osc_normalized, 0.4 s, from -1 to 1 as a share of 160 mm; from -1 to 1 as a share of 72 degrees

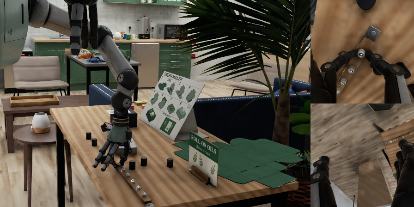R 365 -304 498, 0 0 -100, 0 100 0, 126, tips 0 -75 145, 23 74 147, 0 74 147, -23 74 147. L 435 188 27, -2 -2 -100, 71 70 -3, 13, tips 0 14 145, 23 -95 136, 0 -17 147, -23 -96 135. Base. Camera 487 -1164 566, 5 97 -22, 100 -5 3

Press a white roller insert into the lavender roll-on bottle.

[0.000, 0.000, 0.000, 0.000, 0.000, 0.000, -1.00, 0.000, 0.000, 0.000, 0.000, 0.000, 0.000, 0.000, 0.000, 0.000, 0.000, 0.000, 0.000, 0.000, 0.005, 0.012, -0.006, 0.001, 0.005, 0.70, 0.000, 0.125, 0.036, 0.000, -0.067, -0.053, 0.000, -0.147, 0.060, 0.000, -0.058, -0.046, 0.000, 0.000, 0.000]
